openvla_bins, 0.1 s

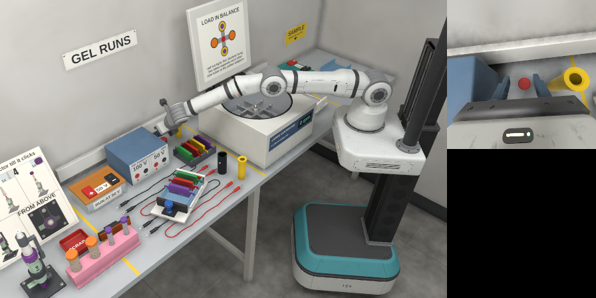R -268 -71 1758, -44 30 85, 72 -44 53, 50. Base. Camera 1117, 0 -78 -63

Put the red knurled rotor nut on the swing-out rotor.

130 131 130 125 130 126 115 128 128 128
